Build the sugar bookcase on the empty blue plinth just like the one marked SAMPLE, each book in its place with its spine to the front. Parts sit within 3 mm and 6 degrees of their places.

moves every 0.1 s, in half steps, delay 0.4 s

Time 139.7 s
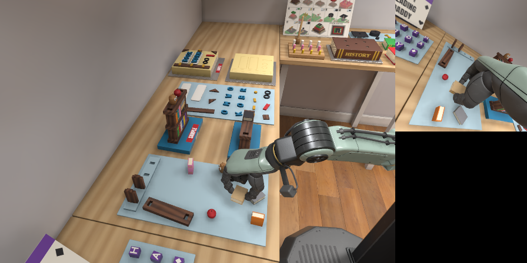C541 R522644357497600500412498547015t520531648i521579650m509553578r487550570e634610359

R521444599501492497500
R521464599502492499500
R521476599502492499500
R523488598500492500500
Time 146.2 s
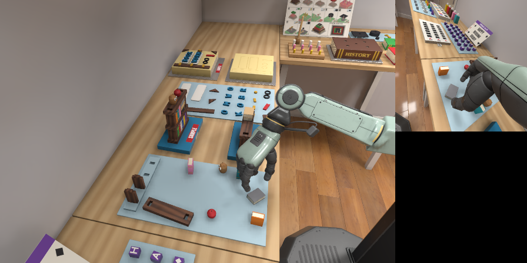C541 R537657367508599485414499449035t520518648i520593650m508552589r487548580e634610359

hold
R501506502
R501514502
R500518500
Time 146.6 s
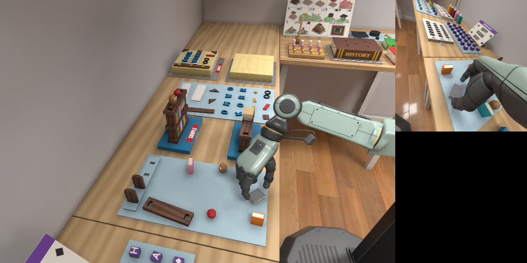C541 R537661366508598484415498448035t520518648i520593650m508552589r487548580e634610359

R500520500500498500500
R500518500
R500514500
R500508500
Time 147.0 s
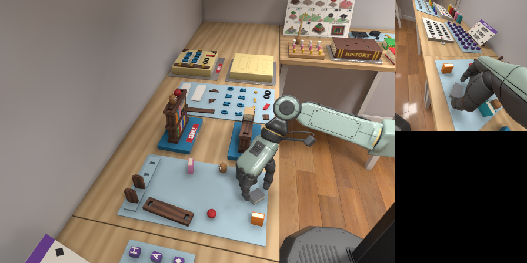C541 R537663366508598484415498448035t520518648i520593650m508552589r487548580e635610359

hold
R500500500
hold
Rt500502500i500499500
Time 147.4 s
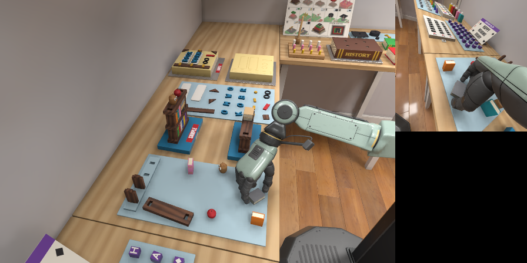C541 R537667366508598484415498447035t520518648i520593650m508552589r487548580e634610359

Rt500505500i500495500
hold
Rt500504500i500495500
Rt500503500i500496500
Rt500503500i500496500
Rt500499500i499500500
Rt500503500i500496500m500500499r500500499
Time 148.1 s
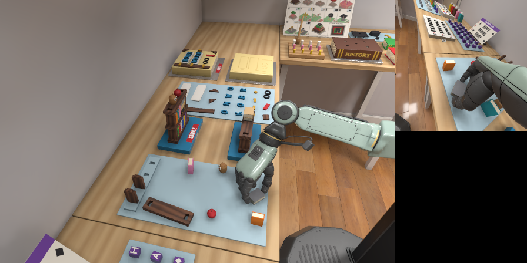C541 R537667366508598484415498447029t520522648i520590650m508552589r487548580e634610359

Rt500508499i501491499m500500497r500500497
Rt501512498i502488497m500500496r500500496
R500498500m500500496r500500496
R500492500t501514498i502488498m500500496r500500497
R501480502500502500500m500500496r500500497
R501456513500512500500m500500496r500500497
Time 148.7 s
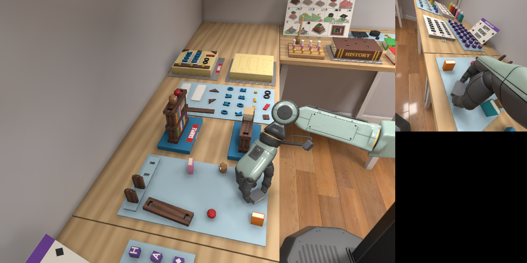C541 R537667366508598484415498447025t520525648i520585650m508552587r487549577e634610359

R501430525500524500500i501487497m500500496r500501497
R504412550500548500500m500500496r500501497
R506404573500568500500
R509408580499578498500m500501498r500501497
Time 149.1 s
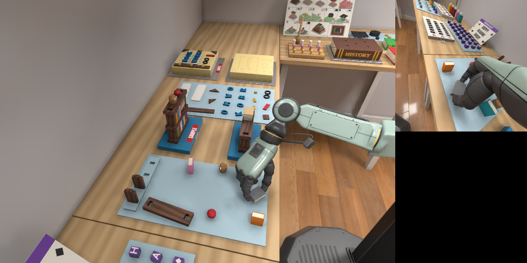C541 R537664366507598484414498449024t520526648i520586650m508552582r487549573e634610359

R507414581499580498500
R505432581502580499500
R504450582502580499500m500501499r500501499
R503470580502580499500
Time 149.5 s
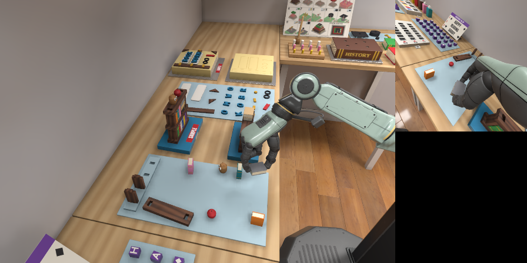C541 R538644379500598482401498487024t520526649i520585650m508552577r487550570e639609356

R505488580502580499500
R505496580502580499500
R503500580502582499500
R503502580504582499500
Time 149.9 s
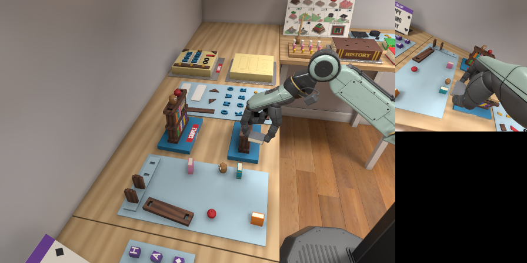C541 R539631397490598484412498547025t520526649i520585650m508554576r487551567e642609355

R502502585503586497500
R502500583501584497500
R501500575502576499500
R501504558504560499500
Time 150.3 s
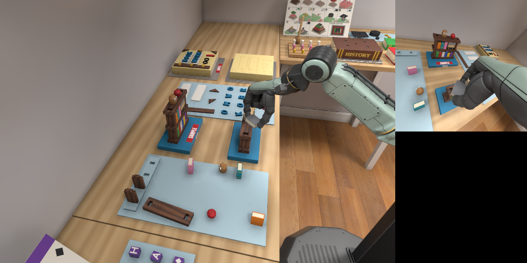C541 R540630414483598492455499589025t520526649i520585650m508554576r487551567e639609357

R500510534503536497500
R499512513501516497500
R499508503
hold
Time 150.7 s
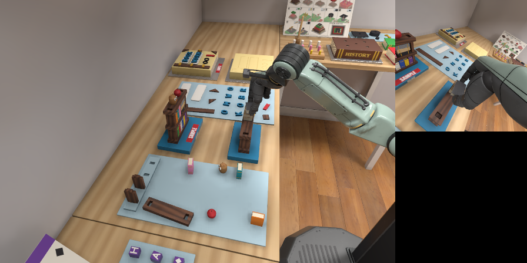C541 R541630432481598503512499599025t520526649i520585650m508554576r487551567e625609364

hold
R501502502
R501504502
R500506500501498502500
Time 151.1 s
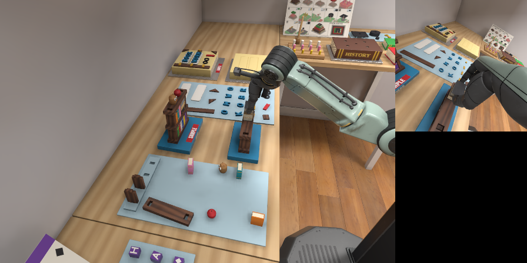C541 R541632435483598506524498597025t520526649i520585650m508554576r487551567e619608366

R502508499
R502508499
R500506500
R498506501
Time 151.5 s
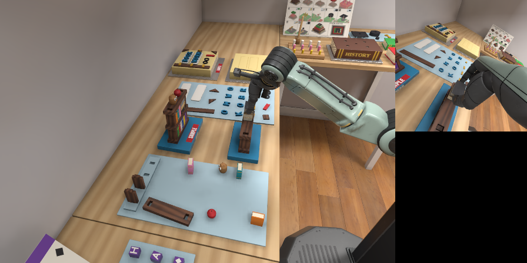C541 R541632435483598506524498597025t520526649i520585650m508554576r487551567e620608366

hold
R500502500
hold
hold
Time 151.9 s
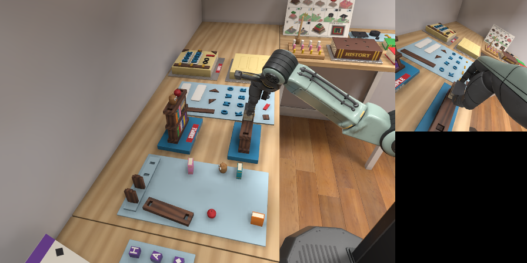C541 R541634435482598506523498597025t520526649i520585650m508554576r487551567e621608366

Rt500510498i501490498
R500504500t500503500i500497500
Rt500499500i500501500
hold
Rt500499500
Rt500499500i500501500
Rt500497500i500503500
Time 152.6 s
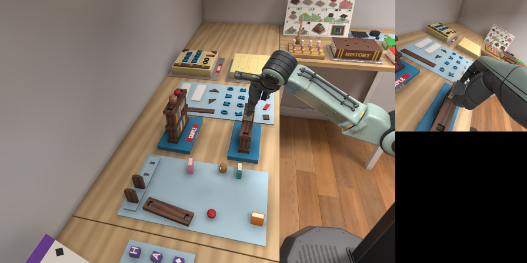C541 R541634435482598506523498597026t520525649i519586650m508554576r487551567e621608366

R500498500t500494500i500507500m500499504r500499504
R500490500t500495500i500505500m500499507r500497507
R500480500t500498500m500500507r500497508
R497466499m500500507r500499507
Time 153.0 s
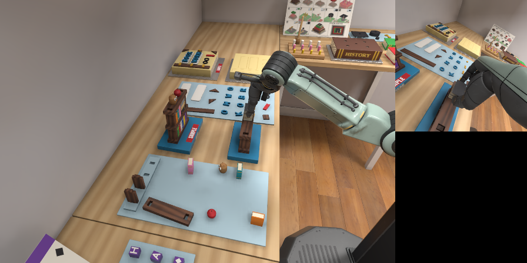C541 R541635435482598506523498597028t520523649i519588650m508554576r487551567e621609366

R492458495m500499506r500500505
R470468477499498498500m500499505
R446484459498496494500r500500502
R422496442496494491500
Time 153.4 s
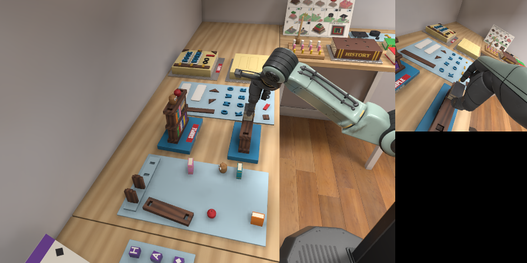C541 R541632435482598506523498597035t520518649i519593650m508553583r487548575e621608366

R403502432498492490500
R396510424498492490500
R398522423496492491500
R405538429497492493500
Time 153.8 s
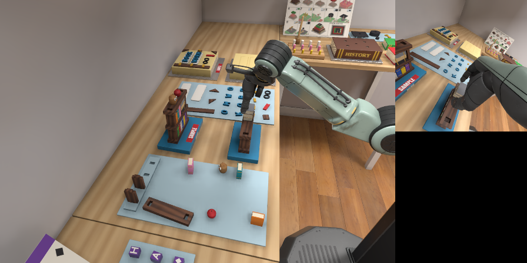C541 R533626429485599505521498598035t520519649i519593650m508552589r487548579e614607367

R413552435497492493500
R421558440497492493500
R429558448498494494500
R435558452499494496500
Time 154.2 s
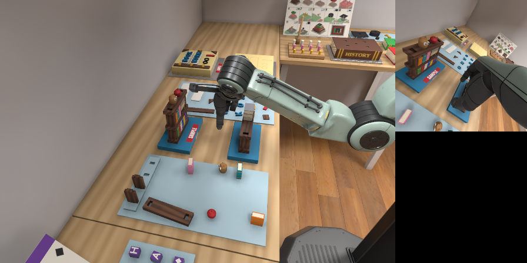C541 R510630412493600503515498599035t520519649i519593650m508552589r487548580e597602366

R449558462
R467560474497496499500
R483546489
R495524498
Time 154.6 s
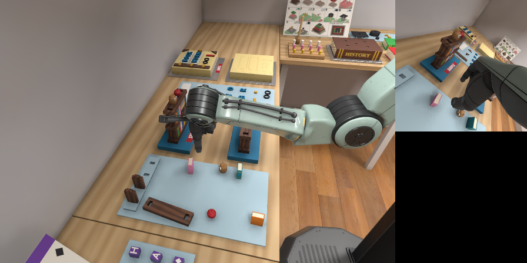C541 R494642399499600503510497599035t520519649i519593650m508552589r487548580e582595363

R501510502
hold
hold
hold
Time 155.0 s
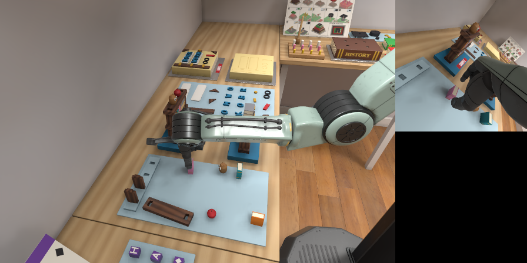C541 R487653394501600502508498600035t520519649i519593650m508552589r487548580e574590360

R500508500t500503500i500497500
R500516500t500505500i500495500
R500524500t500505500i500495500
R500530500t500502500i500498500
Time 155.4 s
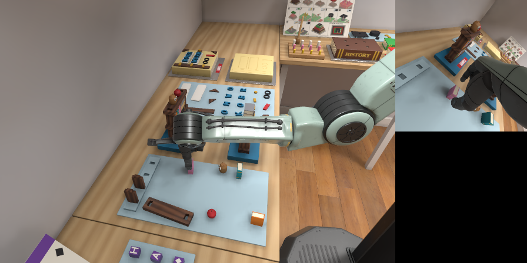C541 R487654394500600502508498600035t520519649i519593650m508552589r487548580e575590361

R500528500t500506499i501494499m500500498r500500498
R500520500t500501500i500499500m499500500r500501500
Rt500503500i500497500r500500499
Rt499498500i499502500r500500501
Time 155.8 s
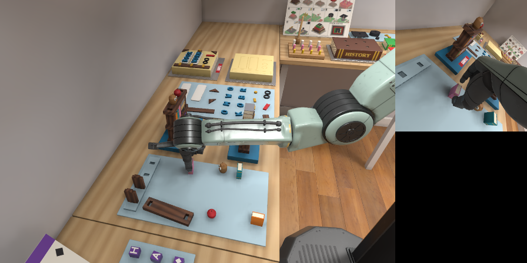C541 R487658394500600502508498600028t520523649i519589650m508552589r487548580e574590361

R501500502
hold
R500500500
hold
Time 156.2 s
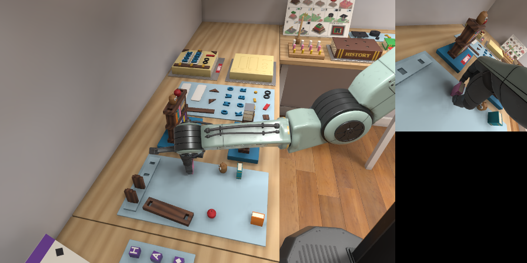C541 R487662394500600502508498600023t520526649i520586650m508552589r487549579e574590361

Rt500503500i500498500
R500502500t500505500i500497500
Ri500497500
Rt500504500i500496500
Rt500503500
Rt500503500i500496500
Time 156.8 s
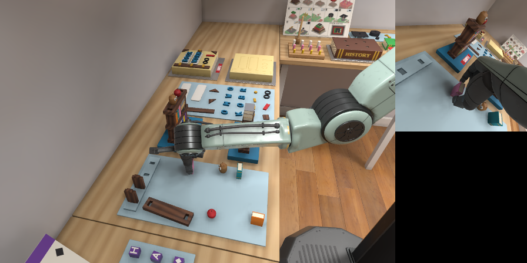C541 R487662395500600502508498600026t519525648i520587650m507552589r487549580e574590361

Rt500503500i500496500
Rt500503500
Rt500501500i500498500
Rt501506499i501494499m500500498r500500498
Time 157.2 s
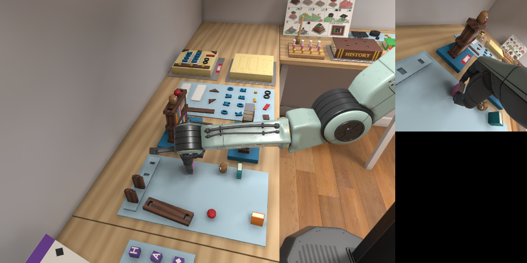C541 R487662395500600502508498600018t519530648i520584650m507552589r487549580e574590361

Rt501511497i502489497m501500496r500500496
Rt501511497i502489497
Rt501512497i501488497m500500496r500500496
Rm500500496r500500497
Rm500500496r500500497
Rm500500496r500501497
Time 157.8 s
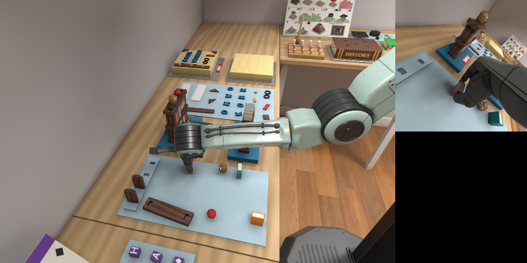C541 R487662395500600502508498600015t520533648i521581650m508552587r487549577e574590361

R500496500
R500488500m500500497r500501497
R506476504500496500500
R517460511500488500500m500501498r500501497
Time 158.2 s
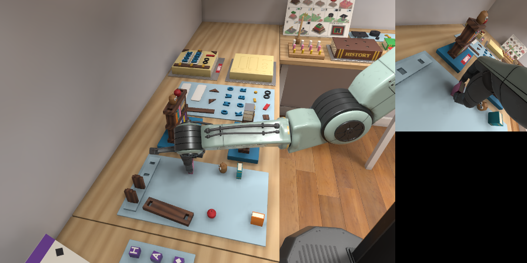C541 R487662395500600502508498600014t520533648i520581649m508552582r487549573e574590361

R525448516500482500500
R532448518500476500500
R538454522500468500500
R544460526502464499500m500501499r500501500
